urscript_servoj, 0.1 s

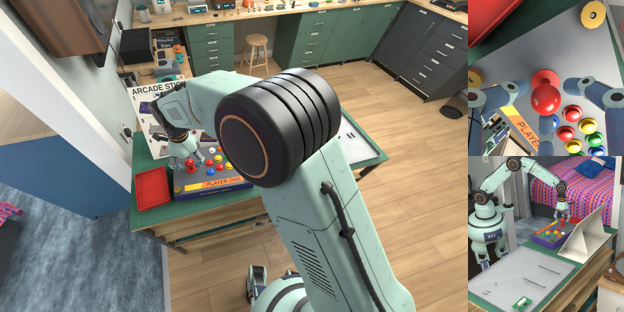R joints -48 38 83 -6 54 90, 373 432 108, 0 1 -100, 79 -62 0, 45, tips 0 -30 146, 26 15 147, -26 15 146. Torso joints 284. Base. Camera 43 219 673, 56 7 -83, 13 -99 0
servoj([-0.8443, 0.6609, 1.4456, -0.1124, 0.9487, 1.5728])
rq_move(175)
set_thumb([0.000, -0.030, 0.146])
set_index([0.026, 0.015, 0.147])
set_middle([-0.026, 0.015, 0.146])
set_torso([0.284])
set_base([0.000, 0.000, 0.0000])

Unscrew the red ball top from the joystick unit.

servoj([-0.8423, 0.6629, 1.4414, -0.1061, 0.9538, 2.0907])
rq_move(174)
set_thumb([0.000, -0.031, 0.146])
set_index([0.027, 0.015, 0.147])
